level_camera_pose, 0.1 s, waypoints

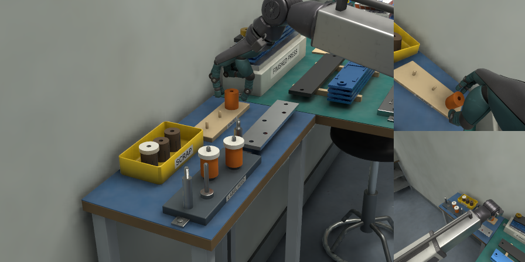R 60 528 1220, 0 100 0, -88 0 48, 46, tips 15 17 122, 23 78 123, 6 78 122, -8 31 78, -18 32 70. Base. Camera 575, -2 45 89, 100 4 0
R515632555500600500412500548046t500500500i500500500m500500500r500500500l500500500 B500500500

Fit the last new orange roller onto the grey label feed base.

R515632555500600500412500548028t500510500i500489500m500490500l500501501
